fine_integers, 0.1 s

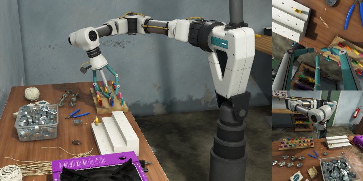R 458 -294 112, -34 8 -94, -22 -98 0, 30, tips 0 -21 199, 18 10 200, -18 10 200. Base. Camera 894 1190 647, -33 -89 -31, -94 35 0
45773,-29354,11219,-30369,3351,5425,2955,0,-2138,19940,1845,1045,19971,-1823,1032,19972,0,0,0

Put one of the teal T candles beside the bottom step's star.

43549,-31385,11179,-28548,8726,5081,2984,0,-2221,19954,1896,1004,19966,-1747,1060,19979,-3,7,-1
